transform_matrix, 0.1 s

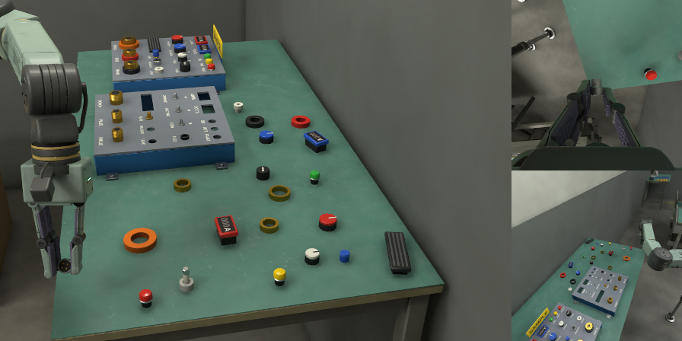R 534 -293 83, -15 -27 -95, 88 -48 0, 20. Base. Camera 423 -1030 664, 43 74 -52, 87 -50 1
matrix: 0.455 0.878 -0.146 0.534 0.835 -0.478 -0.272 -0.293 -0.308 0.002 -0.951 0.083; gripper: 0.020
base: 0.000 0.000 0.000

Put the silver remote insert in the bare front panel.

matrix: 0.427 0.879 -0.213 0.538 0.784 -0.477 -0.397 -0.293 -0.450 0.002 -0.893 0.083; gripper: 0.016
